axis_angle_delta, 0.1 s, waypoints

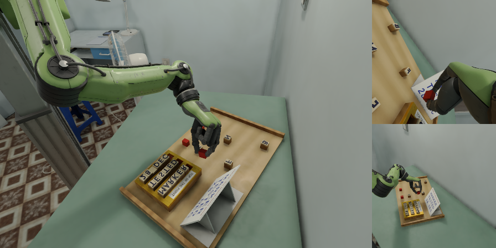R 271 -590 924, -44 -33 -84, 42 -90 13, 8, tips 15 30 124, 16 61 125, 7 44 64, -10 42 57. Base. Camera 46 -919 1361, 37 67 -64, 84 -54 -8

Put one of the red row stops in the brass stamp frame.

position: -3.4 2.4 -1.5; rotation: 0.09 -0.17 -0.98 5.0; gripper: 0.0; thumb: 0.2 1.5 -0.4; index: 0.2 -1.5 -0.5; middle: 0.0 0.1 -0.2; ring: 0.0 0.1 -0.1
